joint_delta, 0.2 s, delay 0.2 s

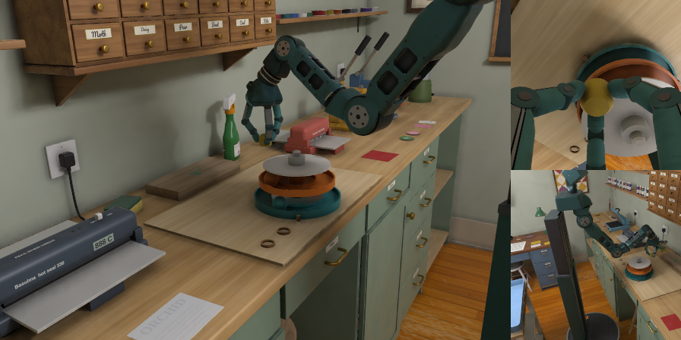R joints -7 30 98 16 -90 160, 568 92 168, 1 0 -100, -84 -54 -1, 27, tips 0 -20 151, 19 11 151, -19 11 151. Torso joints 790. Base. Camera -377 886 502, 74 -59 -33, -63 -77 -4

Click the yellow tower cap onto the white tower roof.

R502409721507368535485t500530480i462478469m537478470 B500500500
